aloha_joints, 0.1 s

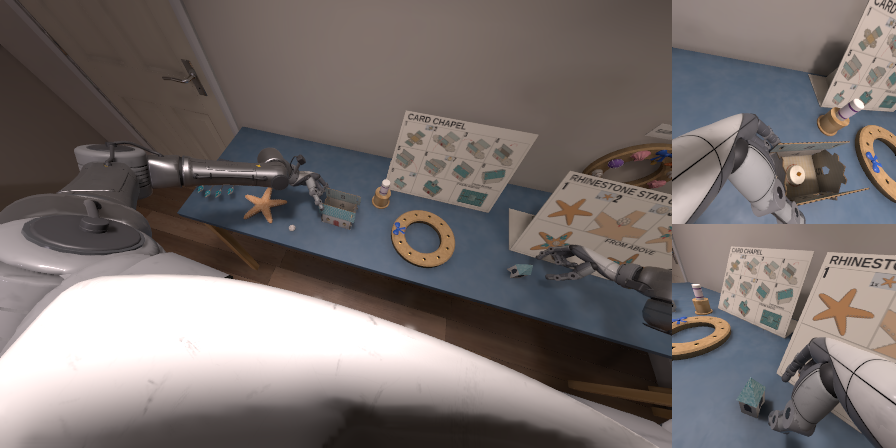R joints 45 72 -110 60 24 45 85, 540 -540 76, -15 45 -88, 95 31 0, 29, tips 13 20 134, 16 82 136, 7 48 80, -11 43 71. L joints 36 60 -69 103 73 -29 71, 555 200 90, -31 -73 -61, -88 -3 48, 62, tips 10 5 134, 16 -99 136, 6 -47 80, -11 -43 71. Torso joints 882. Base. Head 18 61. Camera 118 19 763, 46 15 -88, 32 -95 0
[0.622, 1.048, -1.198, 1.799, 1.270, -0.500, 1.240, 0.59, 0.010, 0.005, 0.134, 0.016, -0.099, 0.136, 0.006, -0.047, 0.080, -0.011, -0.043, 0.071, 0.782, 1.258, -1.911, 1.039, 0.425, 0.790, 1.489, 0.28, 0.013, 0.020, 0.134, 0.016, 0.082, 0.136, 0.007, 0.048, 0.080, -0.011, 0.043, 0.071, 0.882, 0.000, 0.000, 0.000, 0.320, 1.065]

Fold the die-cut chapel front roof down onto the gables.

[0.634, 1.039, -1.202, 1.779, 1.299, -0.506, 1.219, 0.40, 0.010, -0.012, 0.135, 0.016, -0.088, 0.137, 0.007, -0.047, 0.076, -0.011, -0.043, 0.069, 0.782, 1.257, -1.912, 1.038, 0.425, 0.791, 1.489, 0.29, 0.013, 0.020, 0.135, 0.016, 0.083, 0.136, 0.007, 0.047, 0.079, -0.011, 0.043, 0.071, 0.882, 0.000, 0.000, 0.000, 0.319, 1.064]
